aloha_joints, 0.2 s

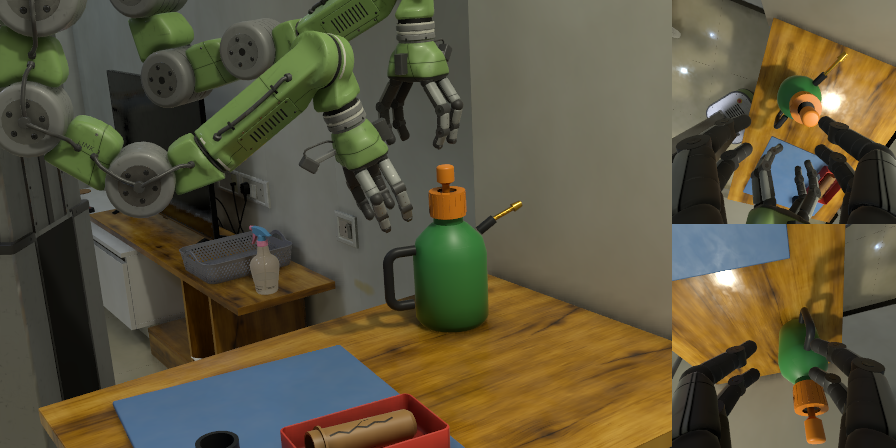R joints -18 -13 53 84 134 133 34, 511 -45 217, 30 16 -94, -44 90 1, 59, tips 18 -38 146, 18 38 147, -18 37 147, -18 -38 147. L joints -16 14 79 24 70 -160 -125, 559 61 312, 0 0 -100, 86 -52 0, 75, tips 19 46 146, 18 -45 147, -18 -46 147, -18 46 147. Torso joints 792. Base. Camera 692 -1362 580, -19 94 -27, 98 17 -8
[-0.279, 0.246, 1.371, 0.423, 1.225, -2.786, -2.179, 0.59, 0.019, 0.046, 0.146, 0.018, -0.045, 0.147, -0.018, -0.046, 0.147, -0.018, 0.046, 0.147, -0.311, -0.222, 0.930, 1.470, 2.344, 2.322, 0.592, 0.47, 0.018, -0.038, 0.146, 0.018, 0.038, 0.147, -0.018, 0.037, 0.147, -0.018, -0.038, 0.147, 0.792, 0.000, 0.000, 0.000]

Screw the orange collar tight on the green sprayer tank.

done
